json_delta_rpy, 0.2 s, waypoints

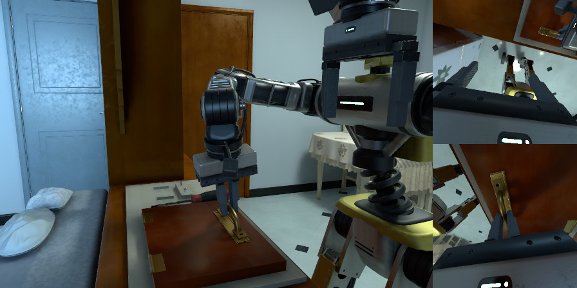R 423 32 68, -15 -18 -97, 99 0 -15, 11. L 311 234 270, 0 0 -100, 0 -100 0, 110. Base. Camera 619 563 298, -30 -94 -17, -95 30 0

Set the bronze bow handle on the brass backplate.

{"right": {"position": {"x": 1.2, "y": 3.8, "z": 0.0}, "rotation": {"roll": 0.3, "pitch": -0.4, "yaw": 0.0}, "grip": 0.00}, "left": {"position": {"x": -0.2, "y": -0.1, "z": 0.0}}, "base": {"forward": -0.1, "left": 0.0, "turn_left": 0.0}}
